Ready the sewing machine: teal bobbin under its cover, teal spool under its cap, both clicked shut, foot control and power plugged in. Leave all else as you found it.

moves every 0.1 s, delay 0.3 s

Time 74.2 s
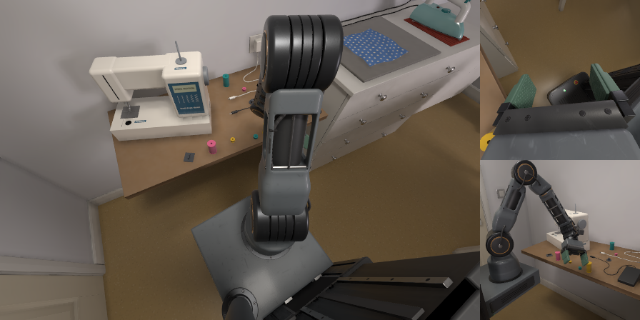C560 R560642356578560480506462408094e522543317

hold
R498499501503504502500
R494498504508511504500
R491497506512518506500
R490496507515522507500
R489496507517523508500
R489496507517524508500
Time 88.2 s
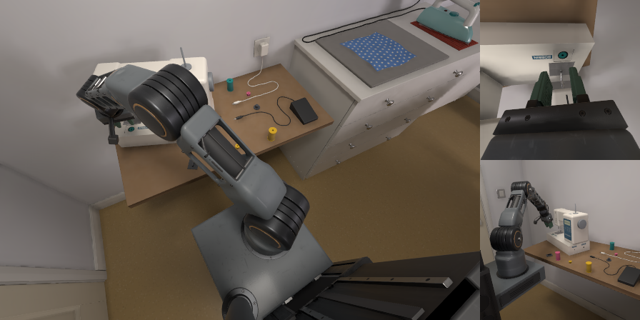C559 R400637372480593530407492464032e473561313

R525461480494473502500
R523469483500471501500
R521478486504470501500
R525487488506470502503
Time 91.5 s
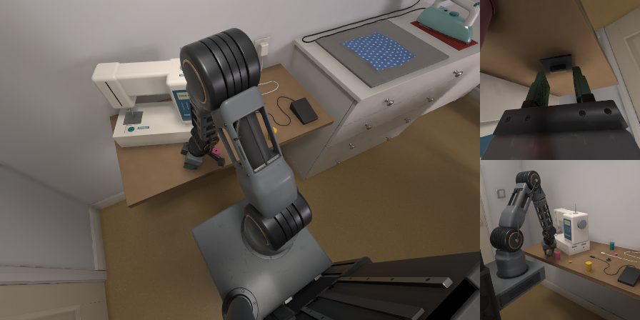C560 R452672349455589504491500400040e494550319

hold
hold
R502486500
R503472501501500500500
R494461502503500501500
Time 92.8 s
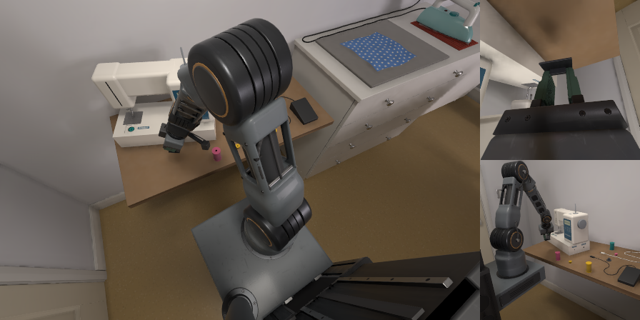C560 R439644352452587511494509401023e502539302

R457477515502503495500
R455496520500506491500
R457512523498508488500
R461525524497511486500
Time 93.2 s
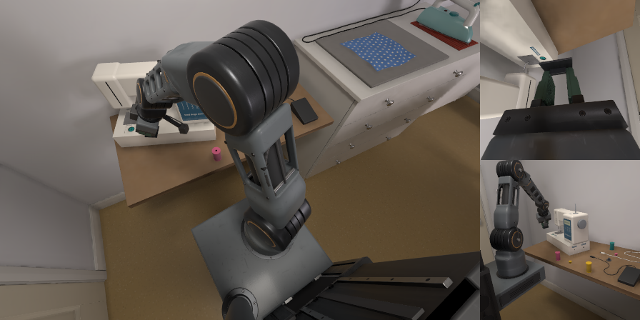C559 R424626355452586517495516401023e501538298

R464532524496514486500
R468533522496519490500
R473530520498524494500
R481521515500528499500
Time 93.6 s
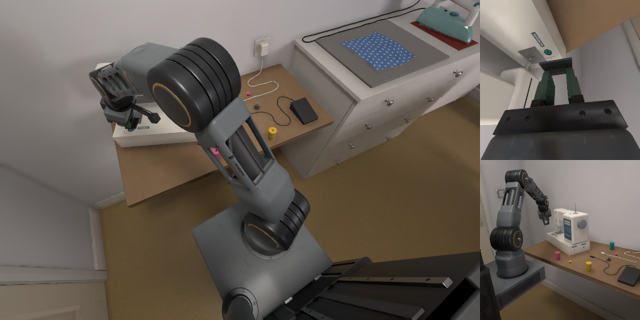C560 R408627363466592518488515402023e484549308

R487513510501530503500
R494506506503531506500
R498503503504530507500
R499500502504529508500
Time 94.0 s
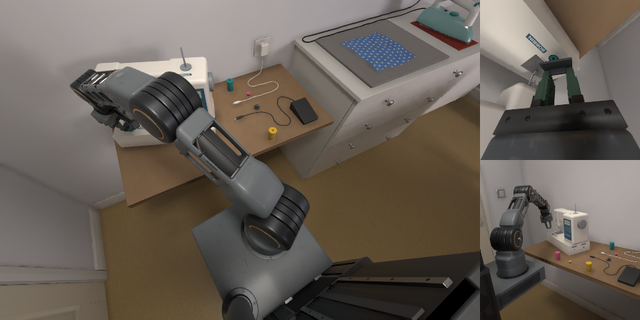C560 R395640372485597521462514409023e468567316

R500499502504529509500
R501500502505530509500
R501500502505529509500
R500504506504527508500
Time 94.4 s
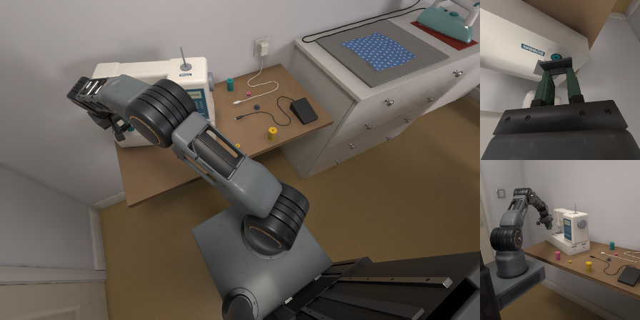C559 R393643374489594532422512439023e466569315

R500509512503525507500
R500512515502516504500
R499511514
R500507509501501501500
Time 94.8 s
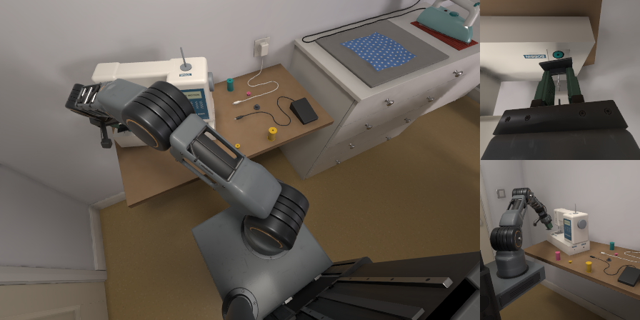C559 R393643376493590543403503477023e465570313

hold
R500500500500500500500
hold
hold
